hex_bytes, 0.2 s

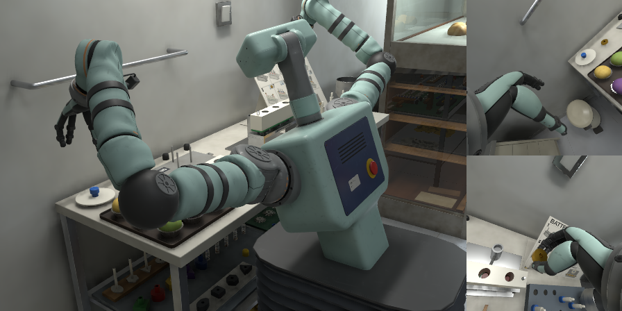R 175 289 1659, -15 98 -9, -50 0 86, 22, tips 13 22 104, 20 57 105, 5 57 105. L -319 319 905, 0 100 0, 85 0 -53, 81, tips 13 10 103, 18 -89 104, 3 -90 105. Base. Camera 592, -1 37 93, 100 4 0

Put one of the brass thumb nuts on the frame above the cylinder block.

6C48029F38047FB7F3E9C8008008008008008008008008008058017FE800800800000800800800800800800800800800800800800
